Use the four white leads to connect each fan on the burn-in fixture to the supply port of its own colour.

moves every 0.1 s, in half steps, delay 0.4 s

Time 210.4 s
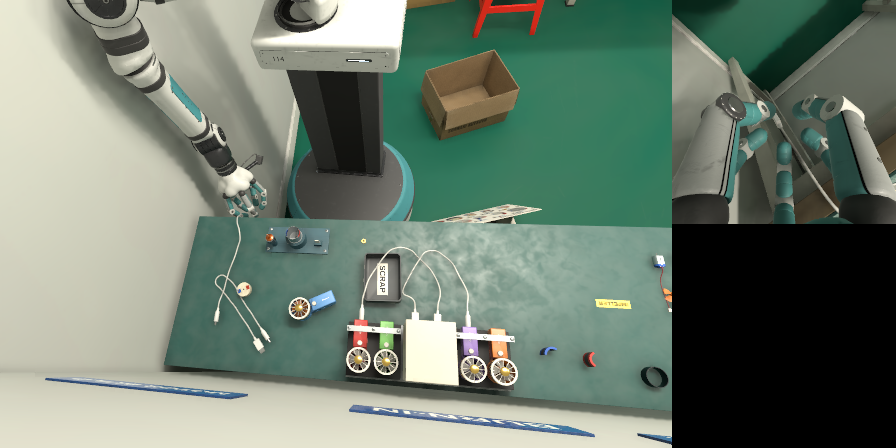C567 R403742362519590461488462408040t500472647i526492646m516522646r484523647l474492646e393583388

R474522496493498501500
R474526483490492503500
R484524470490488504500
R494524461490484504500
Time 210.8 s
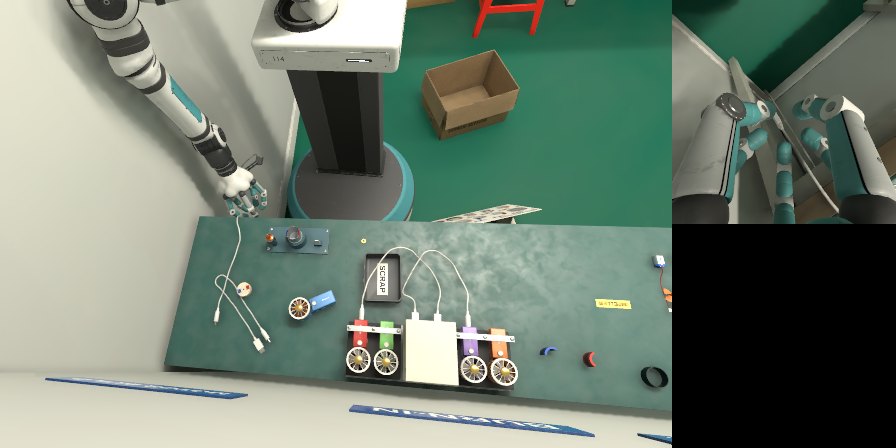C567 R402743362518590459488461409040t500472647i526492646m516522646r484523647l474492646e392585389

R500522463490484503500
R502520473490488503500
R502520484493492501500
R501512492
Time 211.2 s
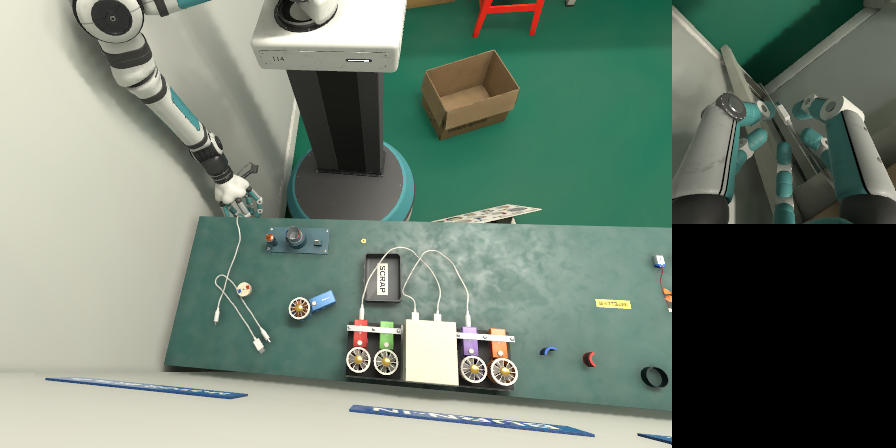C567 R398749356520587455497454411040t500472647i526492646m516522646r484523647l474492646e391592388

hold
hold
hold
hold
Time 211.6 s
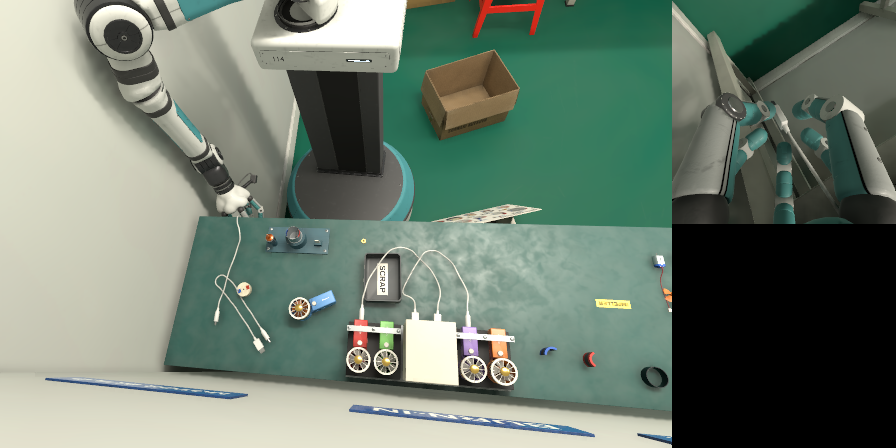C567 R398753351523585452503450413040t500472647i526492646m516522646r484523647l474492646e391597386

hold
Rt500502500i499500500m499499500r501498500l501500500
R502496501t500505500i496501500m497496500r503496500l504501500
Rt500505500r503496500
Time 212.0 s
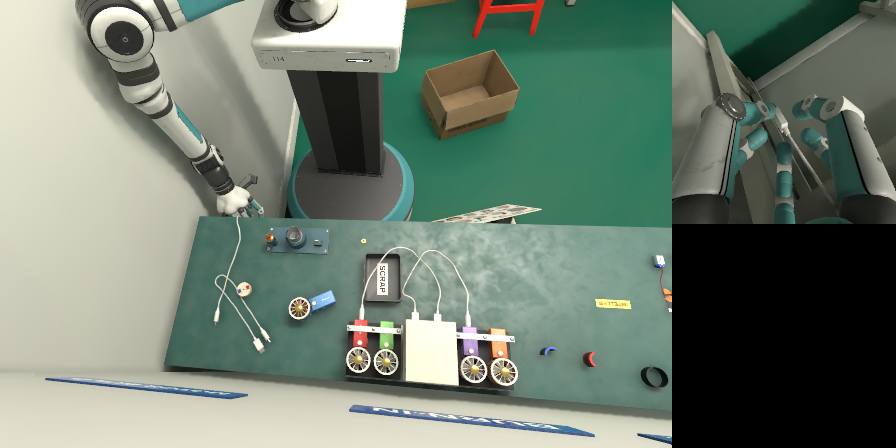C567 R398753351523585452503450413040t500472647i526492646m516522646r484523647l474492646e391598386

Rt500505500i496501500m497496500r503496500l504501500
Rt500505500i495501500m497496500r503496500l504501500
Rt500505500i496501500m497496500r503496500l504501500
Rt500505500i495502500m497496500r503495500l504501500
Rt500505500i495502500m497496500r503495500l504502500
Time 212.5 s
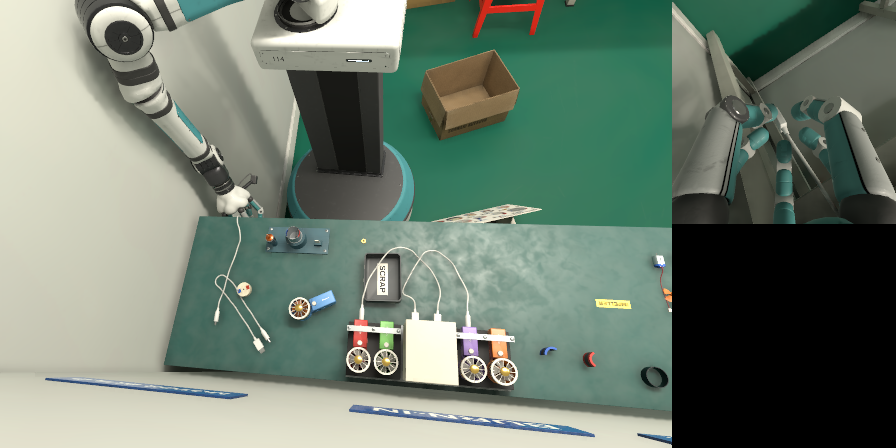C567 R398753351523585452503450413031t500477647i523492646m514519647r486519647l477492646e391598386

Rt500505500i495502500m497496500r503495500l504502500
Rt500505500i495502500m497496500r504495500l505502500
Rt500505500i495502500m497496500r504495499l505501500
Rt500505500i499500500m497495500r501499499l505501500
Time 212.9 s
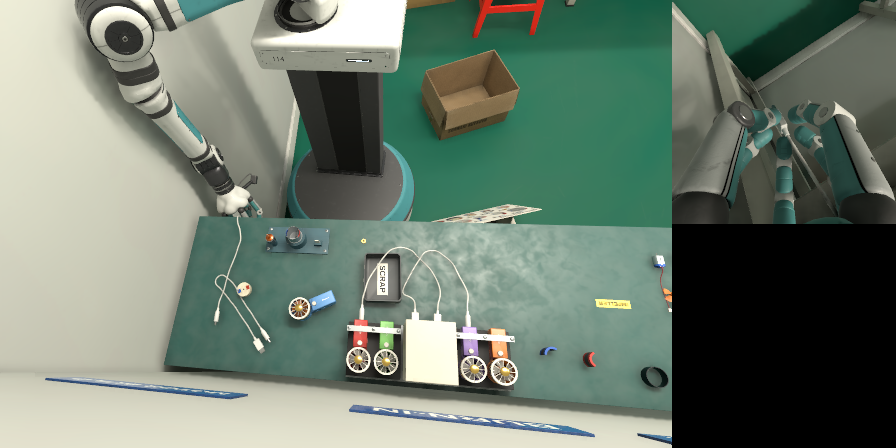C567 R398753351523585452503450413022t500482647i519493647m511515647r489516647l480493646e391598386

Rt500506500m496495500l505501500
Rt500501499m499499499l505502500
Rl506502500
Rl508502500
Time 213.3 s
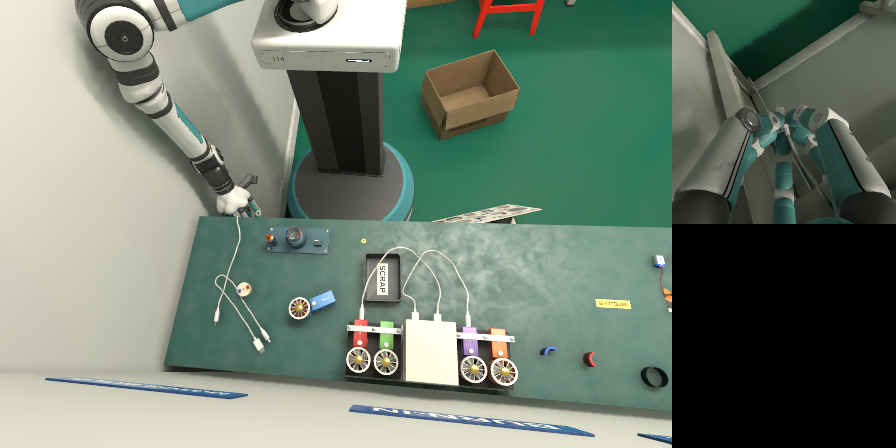C567 R398753351523585452503450413010t500488647i514496647m508511647r492510648l485495647e391598386

Rl509503501
Rl510503499
Rl507502499
Rt500504498i494502497m497496497r503495497l509502494
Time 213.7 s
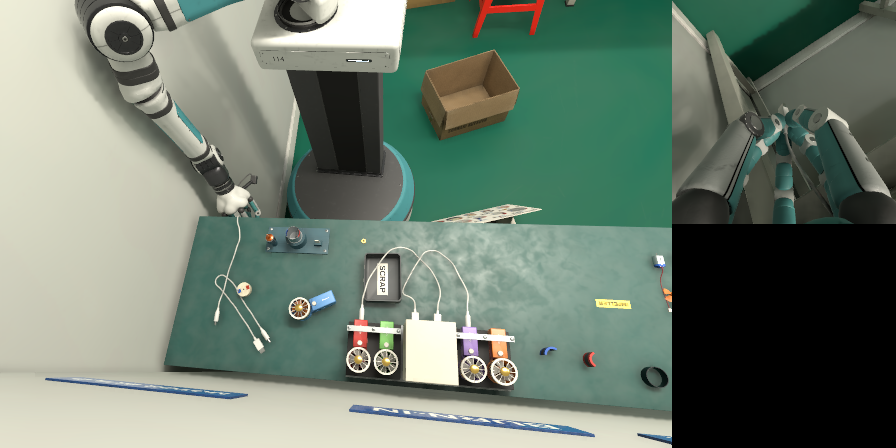C567 R398753351523585452503450413008t500489647i515495647m507510647r492511647l488496648e391598386

Rt500507496i490503494m494492494r506491494l514504490
Rt500509494i487504492m492489492r507489492l517505488
Rt500508495
Ri490503494m493491494r505492495l516504490
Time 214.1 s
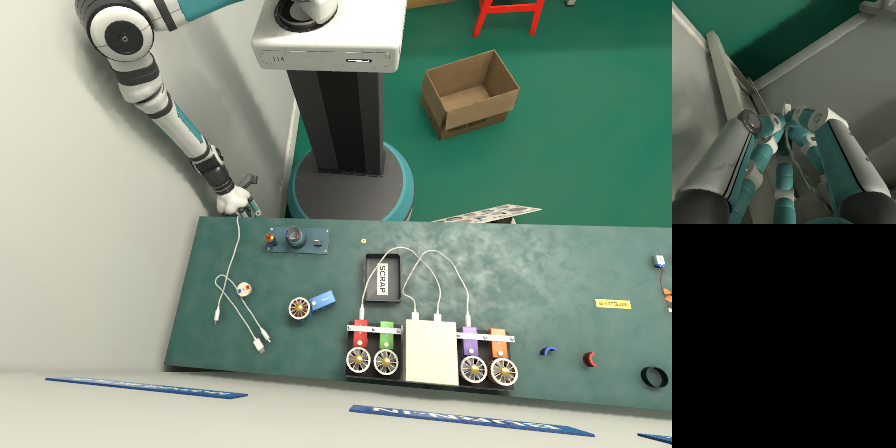C567 R398753351523585452503450413009t500489647i515495647m507510647r492512647l492498651e391598386

hold
R502498501
hold
hold
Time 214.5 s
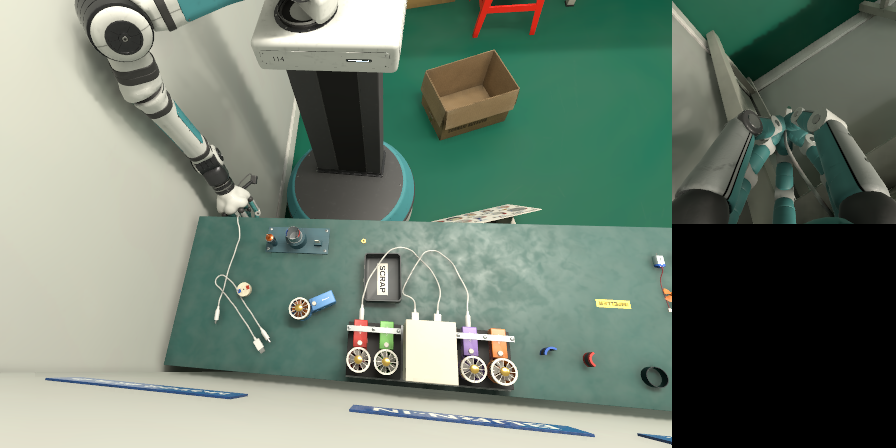C567 R398753351523585452503450413003t500491645i511496645m506508645r495508645l493499649e391598386

hold
hold
hold
hold
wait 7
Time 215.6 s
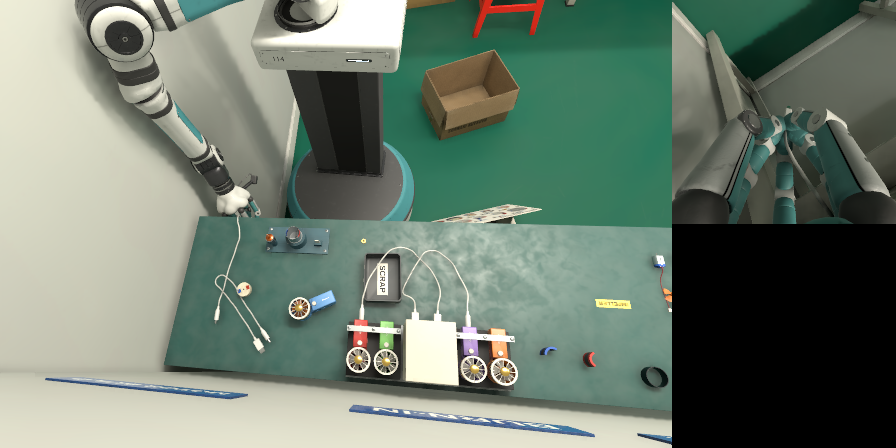C567 R399753351523585452503450413003t500491645i511496645m506508645r495508645l493499649e391598386

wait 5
R510480513501500496500
R520460525500500494500
R525444534499500491500
R528436537500498489500
R528422533502496490500
R528412526499494491500
R527404519499492493500
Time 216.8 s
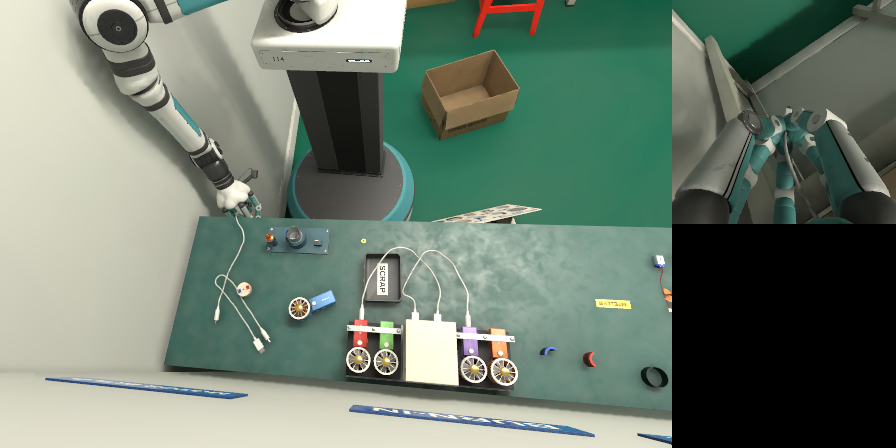C567 R401747355525584452501450413003t500491645i511496645m506508645r495508645l493499649e391594387

R523400513498490495500
R519398506496486499500
R515400495497482503500
R508402480495478507500
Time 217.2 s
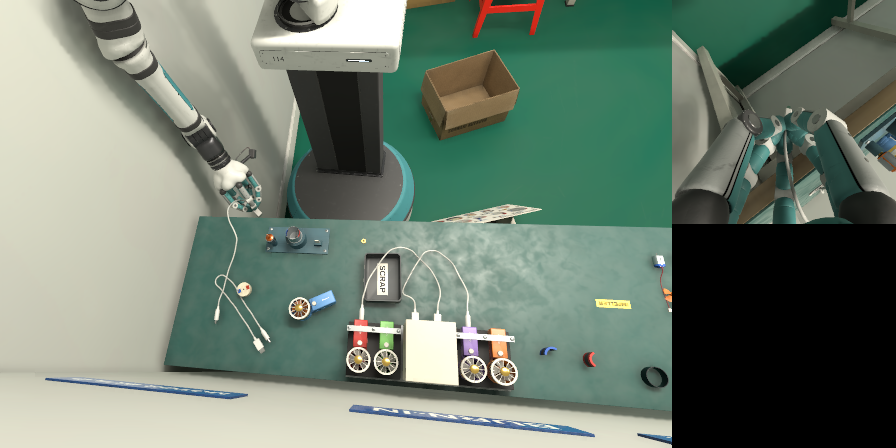C567 R407730361532582453500450413003t500491645i511496645m506508645r495508645l493499649e392579393

R502406464494474510500
R493412448493472512500
R488418439494472515500
R485420436493472517500
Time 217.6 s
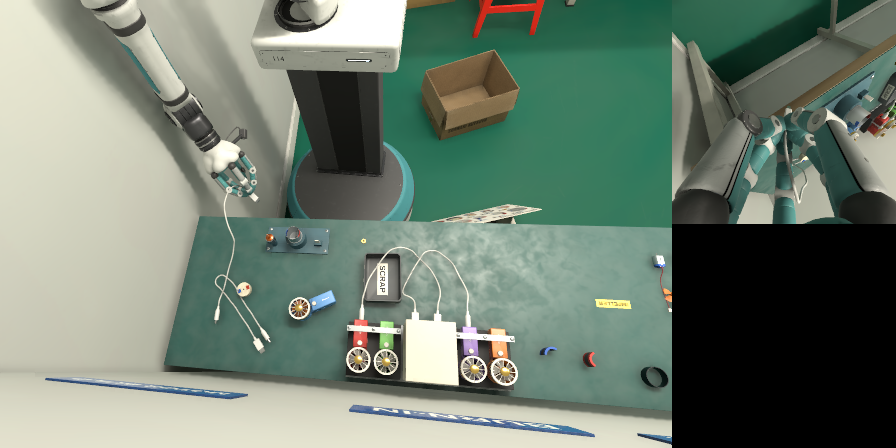C567 R410708361536582455510449415003t500491645i511496645m506508645r495508645l493499649e402559398

R486422434493472519500
R486422434493474519500
R485420436494474519500
R485420436494476519500
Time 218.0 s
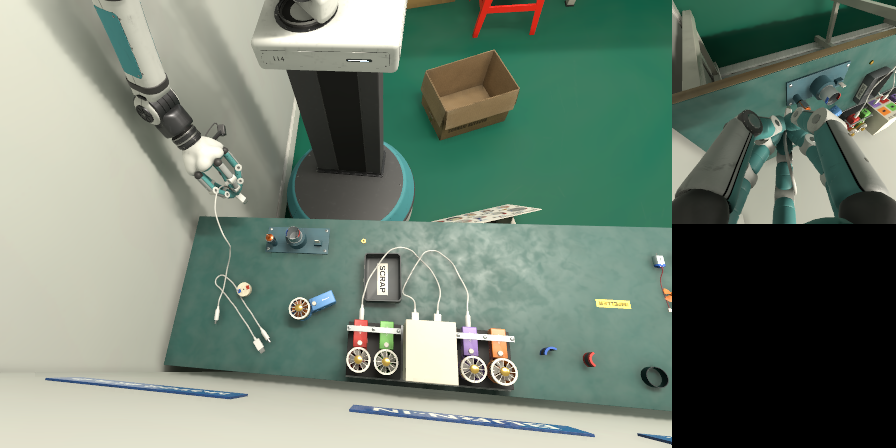C567 R409689350536584459533448422003t500491645i511496645m506508645r495508645l493499649e417544399

R485422436494478519500
R485422436496478520500
R487420436496480520500
R487416441495482522500
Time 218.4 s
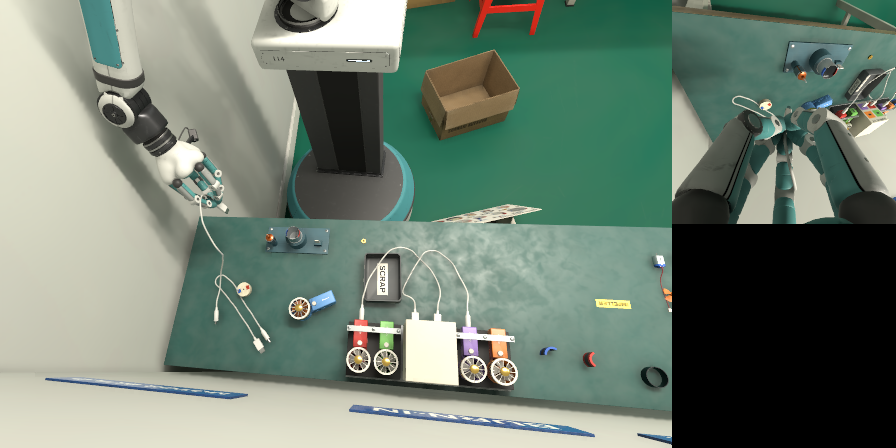C567 R405670333531587463558452434003t500491645i511496645m506508645r495508645l493499649e431535400

R489414448495484522500
R490408455495486522500
R490404461495488522500
R493402469497490523500
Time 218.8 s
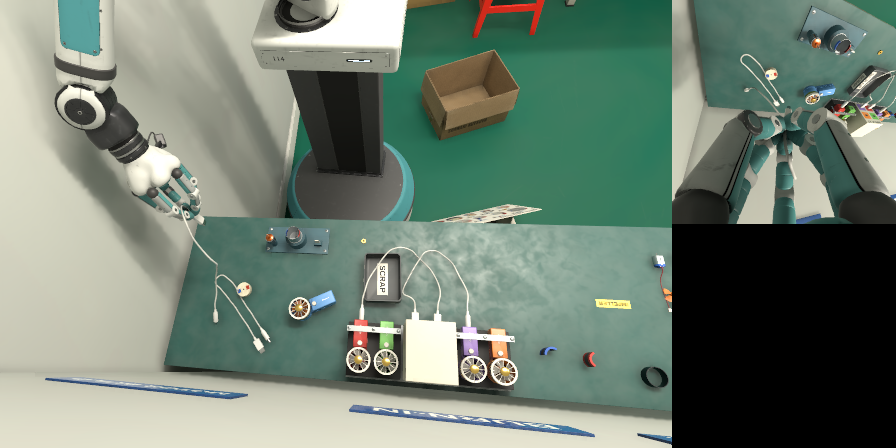C567 R402653319522591465574460445003t500491645i511496645m506508645r495508645l493499649e439531401

R495402474497492525500
R494400476495492524500
R497400475495492524500
R512404477497492525500
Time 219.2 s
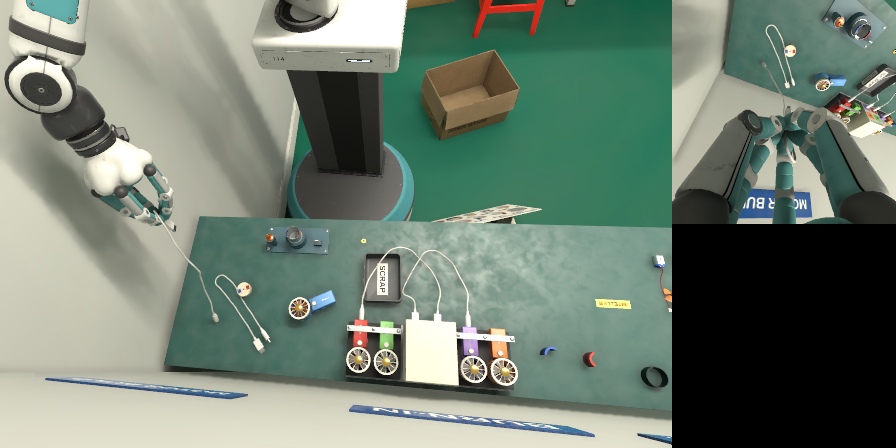C567 R399635311512592464583471453003t500491645i511496645m506508645r495508645l493499649e444528405

R536414480501488524500
R566438486504482523500
R587464492507478520500
R600482497508476516500
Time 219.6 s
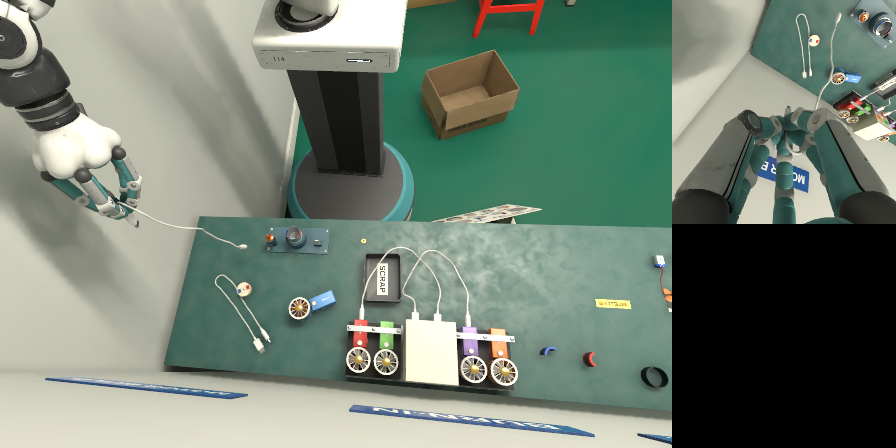C567 R399614305497592461590486459003t500491645i511496645m506508645r495508645l493499649e451525411

R603490501509476515500
R601496502509476515500
R601496502507474516500
R601496500507472516500
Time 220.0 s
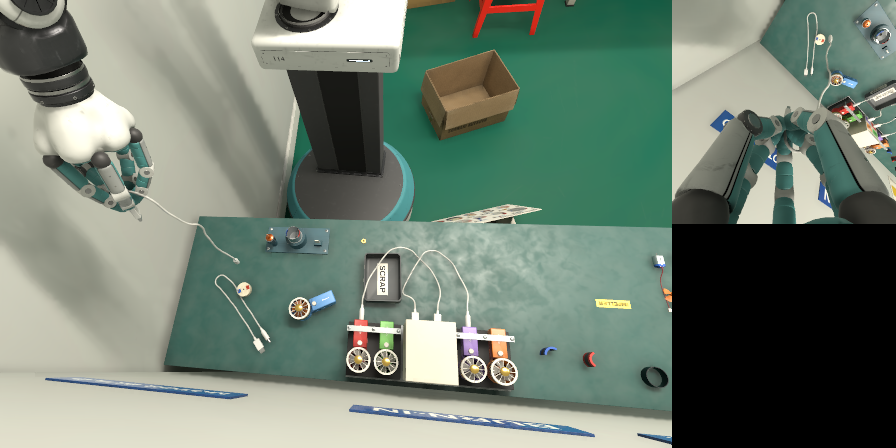C567 R414603302487592464596502472003t500492645i511496645m506508645r495508645l493499649e458523417

R602494503505472515500
R601496506504474517500
R601498513504474517500
R600502519504472517500
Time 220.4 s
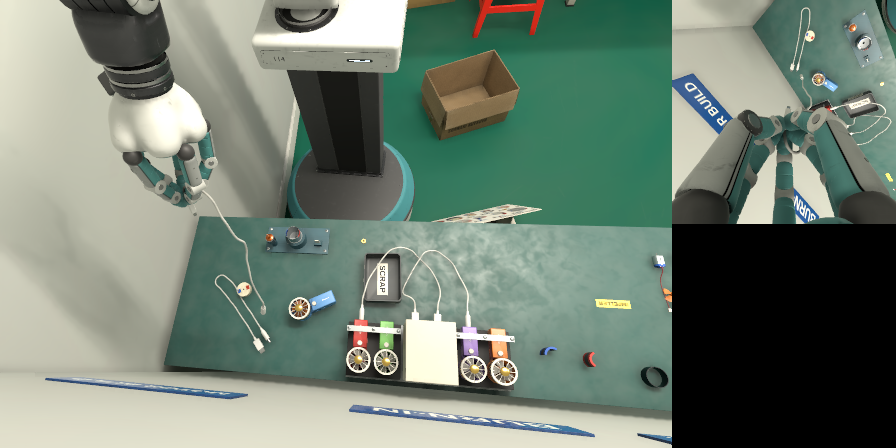C567 R439601302482592466598517494003t500492645i511496645m506508645r495508645l493499649e464522422

R597506526504472517500
R594508534503472519500
R591510541503470519500
R591512543501470518500
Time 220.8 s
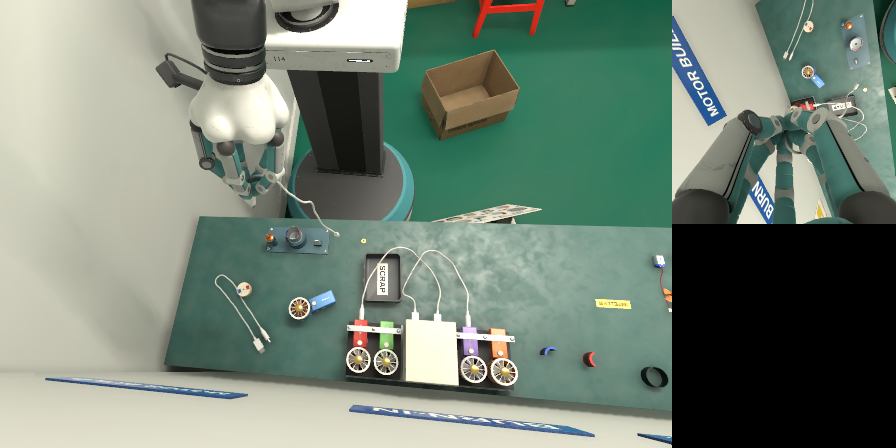C567 R459601303477591465595529512003t500492645i511496645m506508645r495508645l493499649e466522424

R591512543501470518500
R591512543501468520500
R590514545499468519500
R588514549497468518500
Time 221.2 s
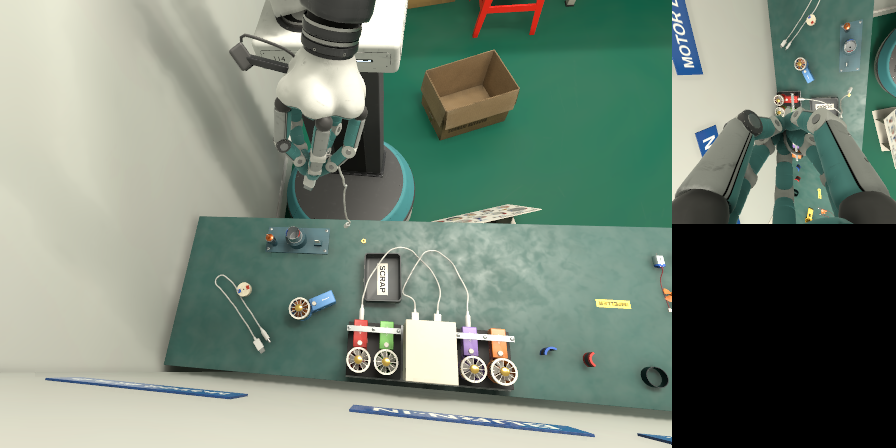C567 R482604312471587461583543535003t500492645i511496645m506508645r495508645l493499649e467521429

R587514552494466519500
R580516558494466519500
R570516563495466517500
R556516564494468515500
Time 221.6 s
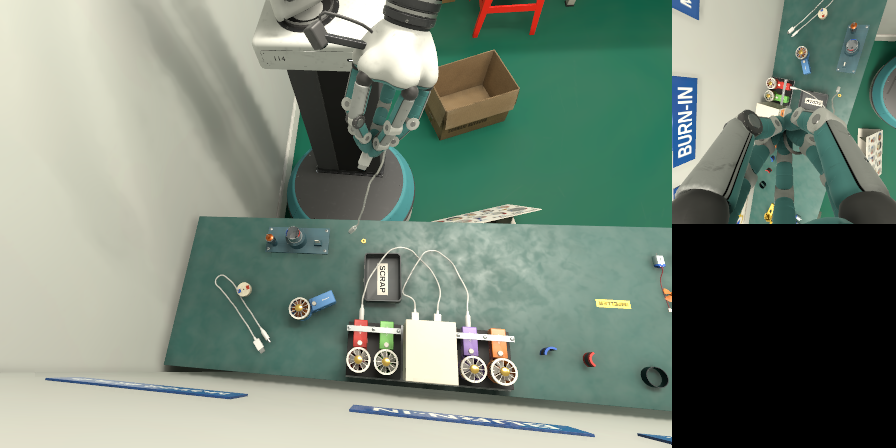C567 R500606320468583454568554550003t500492645i511496645m506508645r495508645l493499649e467521430

R544516561494472515500
R535512553495476513500
R528510544496480509500
R519508533498484506500
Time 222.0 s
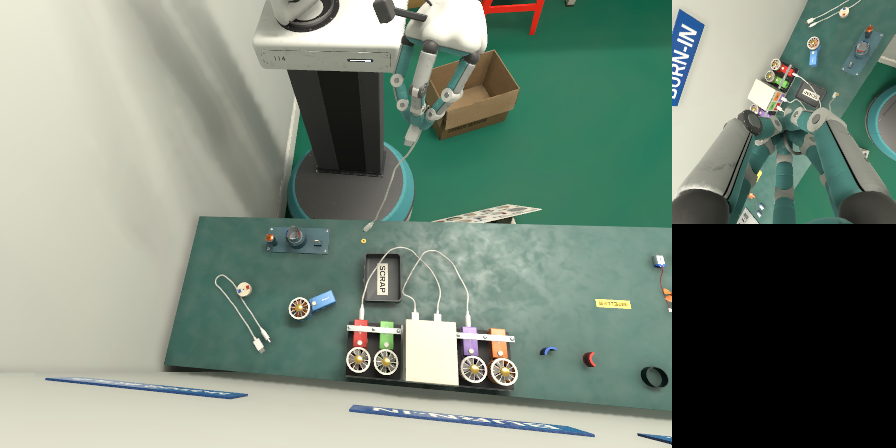C567 R518610334471575440542566562003t500492645i511496645m506508645r495508645l493499649e466521432

R514506525499488504500
R506502513499494502500
R500500504
hold
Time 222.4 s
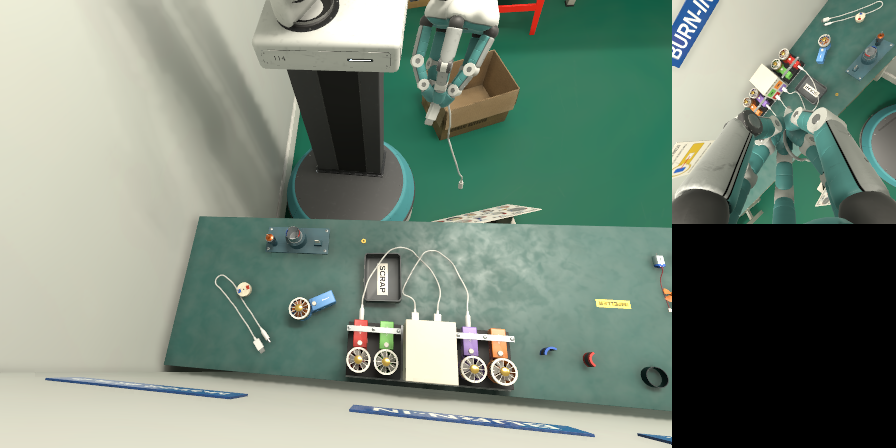C567 R525612343474570434527571565003t500492645i511496645m506508645r495508645l493499649e465521433

hold
hold
hold
hold
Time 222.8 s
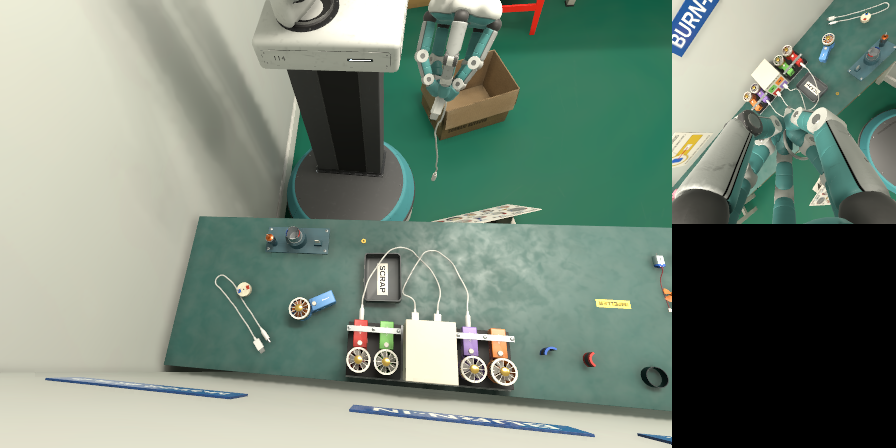C567 R526613345476570432523572566003t500492645i511496645m506508645r495508645l493499649e464521433

R496498500
hold
hold
hold
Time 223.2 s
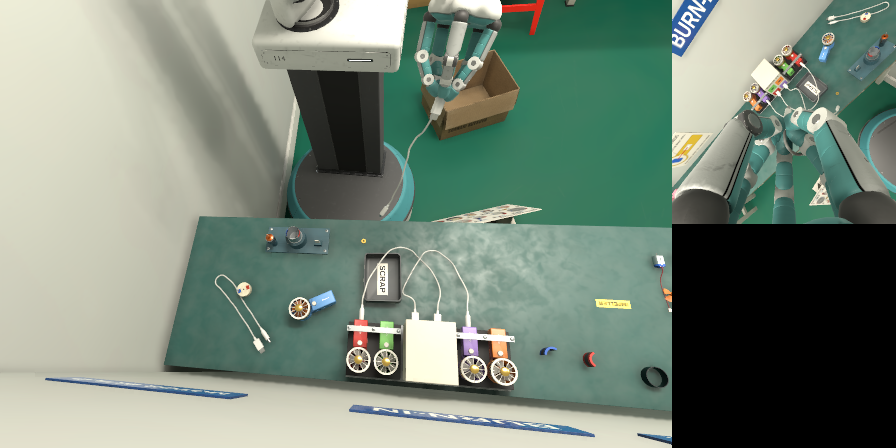C567 R526613345476570432523572566003t500492645i511496645m506508645r495508645l493499649e464521433

hold
hold
hold
hold
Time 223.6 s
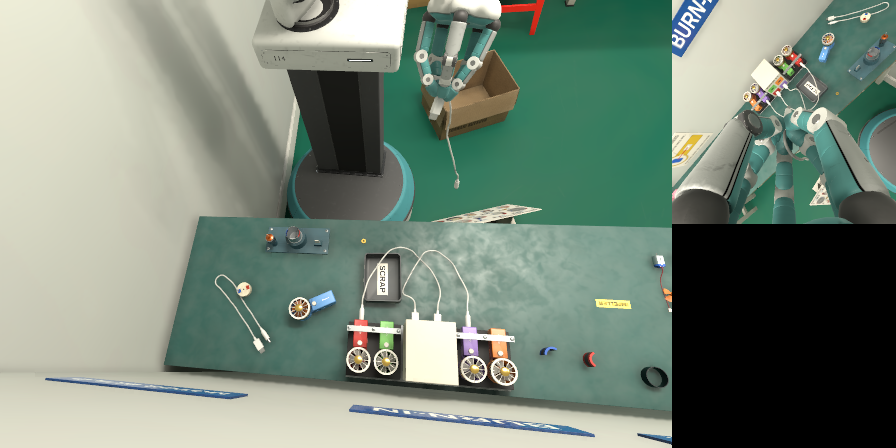C567 R526613345476570432524572566003t500492645i511496645m506508645r495508645l493499649e464521434

hold
hold
hold
hold
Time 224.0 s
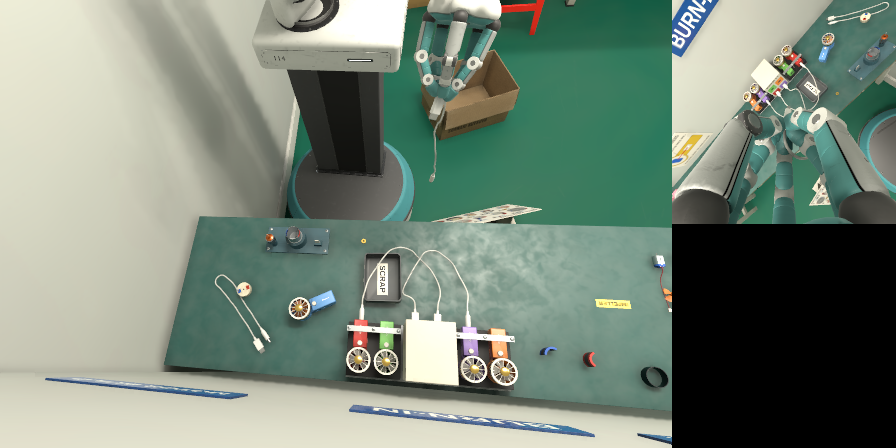C567 R526613345476570433524572566003t500492645i511496645m506508645r495508645l493499649e464521434

hold
hold
hold
hold
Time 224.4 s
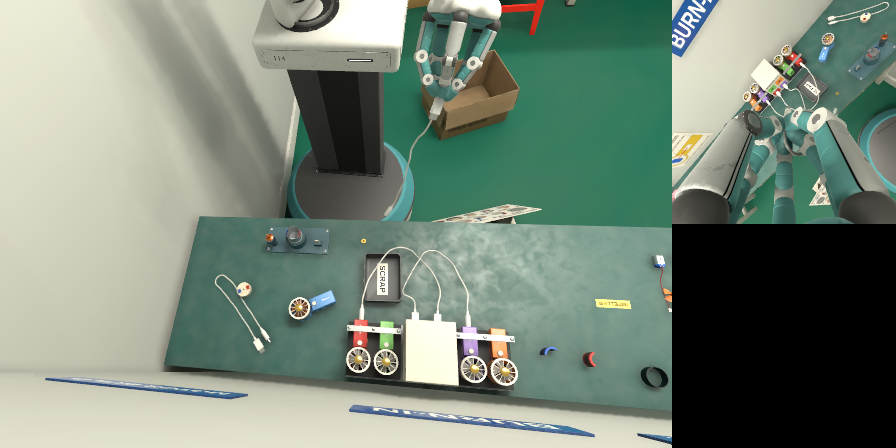C567 R526613345476570432524572566003t500492645i511496645m506508645r495508645l493499649e464521434

hold
hold
hold
hold
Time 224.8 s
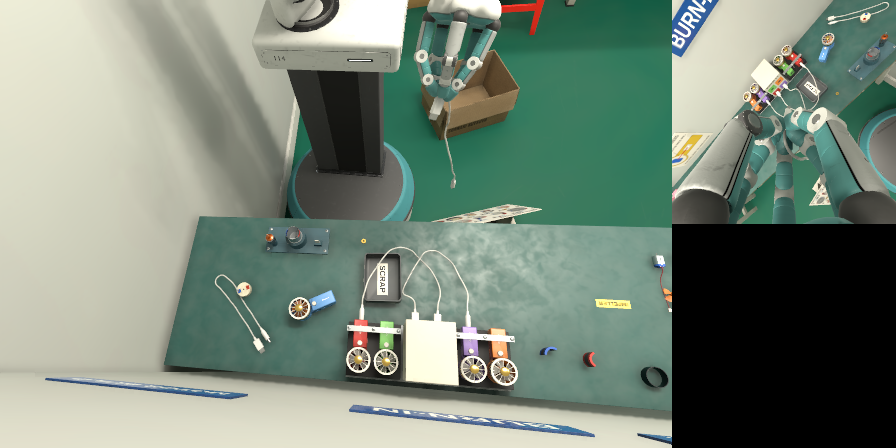C567 R526613345476570433524572566003t500492645i511496645m506508645r495508645l493499649e464521434

hold
hold
hold
hold
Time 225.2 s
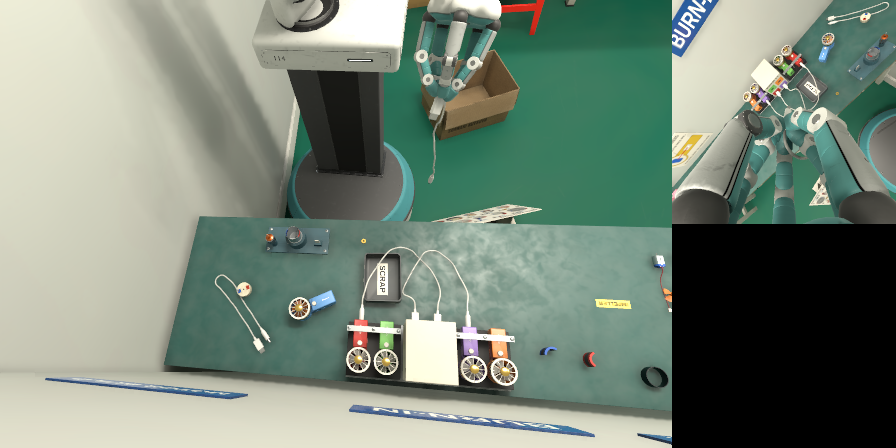C567 R526613345476570433524572566003t500492645i511496645m506508645r495508645l493499649e464521434

hold
hold
hold
hold
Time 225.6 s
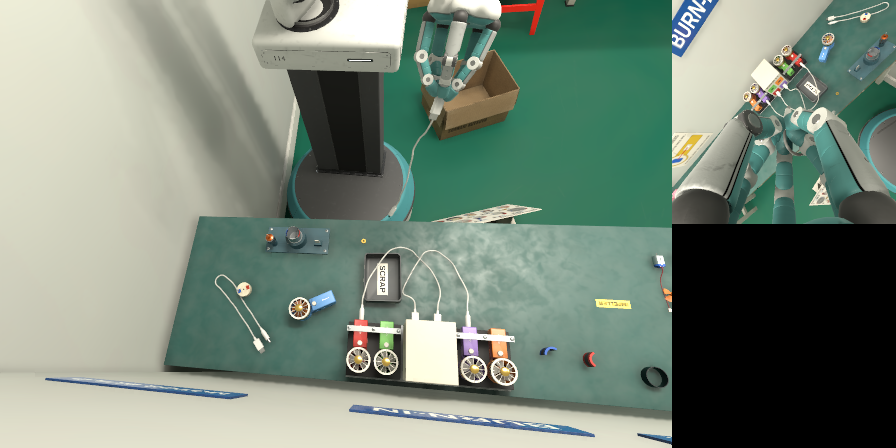C567 R526613345476570432524572566003t500492645i511496645m506508645r495508645l493499649e464521434

hold
hold
hold
hold
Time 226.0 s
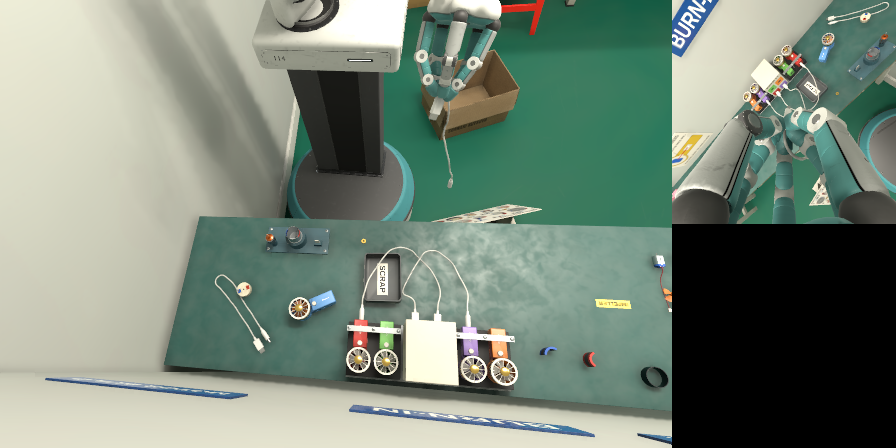C567 R526613345476570433524572566003t500492645i511496645m506508645r495508645l493499649e464521434

hold
hold
hold
hold
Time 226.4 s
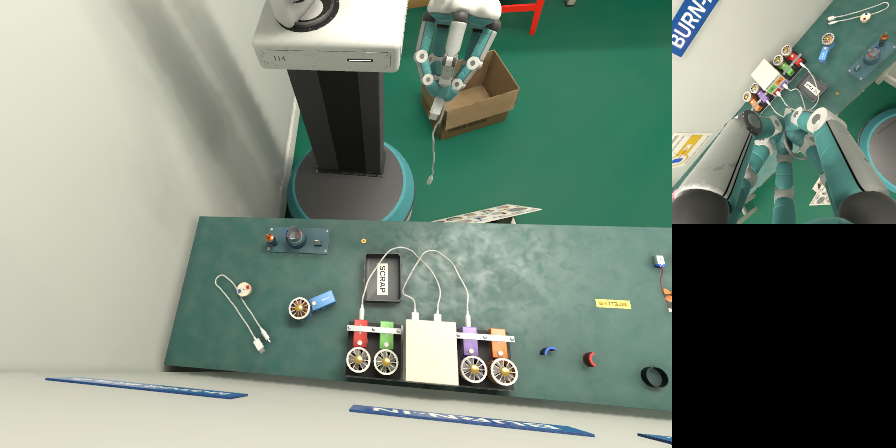C567 R526613345476570432524572566003t500492645i511496645m506508645r495508645l493499649e464521434

hold
hold
hold
hold
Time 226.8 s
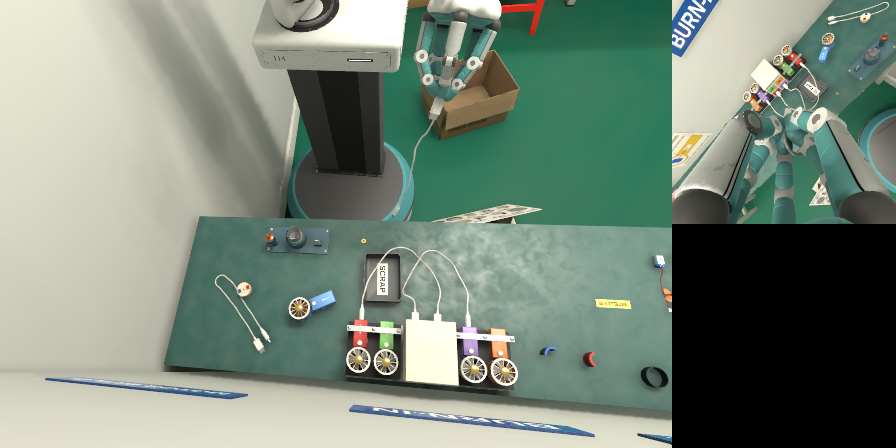C567 R526613345476570432524572566003t500492645i511496645m506508645r495508645l493499649e464521434

hold
hold
hold
hold
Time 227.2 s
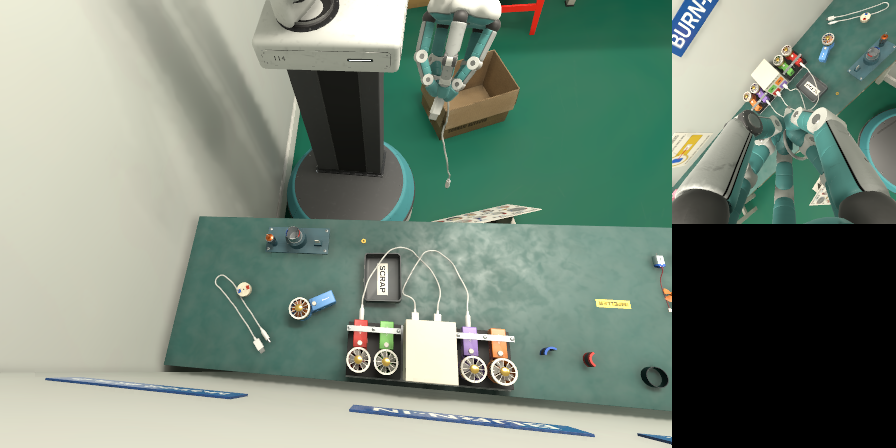C567 R526613345476570433524572566003t500492645i511496645m506508645r495508645l493499649e464521434

hold
hold
hold
hold
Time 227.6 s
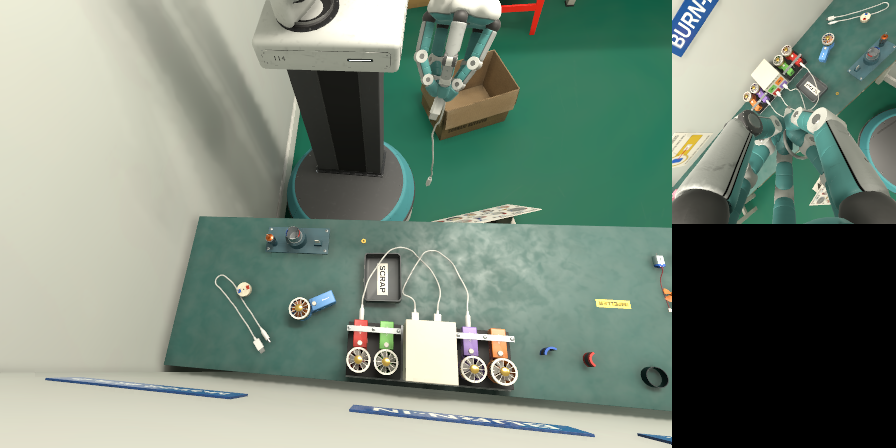C567 R526613345476570432524572566003t500492645i511496645m506508645r495508645l493499649e464521434

hold
hold
hold
R497526501495500507500
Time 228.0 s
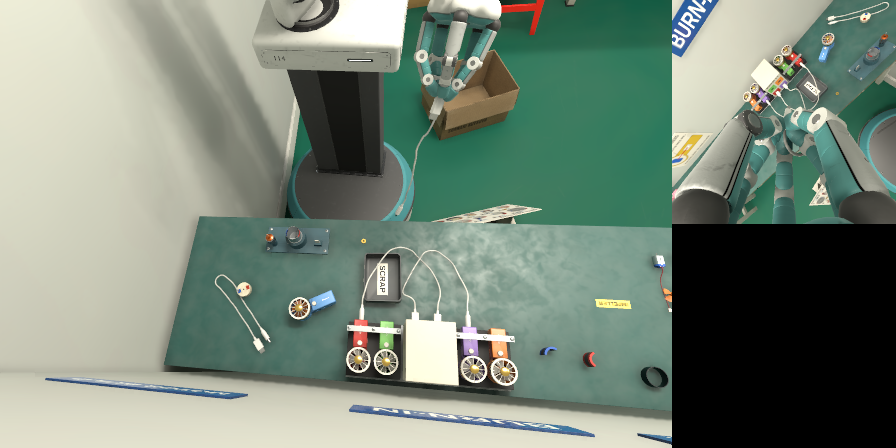C567 R526613345476570432524572566003t500492645i511496645m506508645r495508645l493499649e464521434

R497554501488500513500
R500576500484500517500
R500588500481498520500
R497596501479494520500
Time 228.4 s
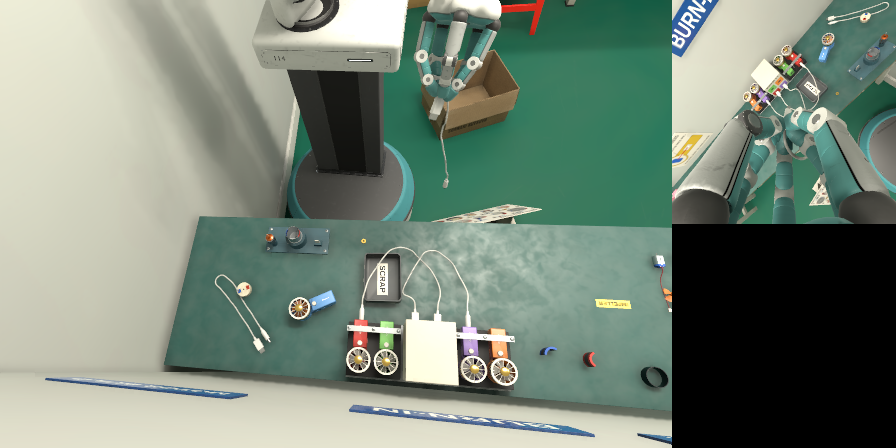C567 R526613345475569432523572565003t500492645i511496645m506508645r495508645l493499649e464521434

R496596499479490515500
R493594486478492511500
R489590470479494504500
R486582454480498496500
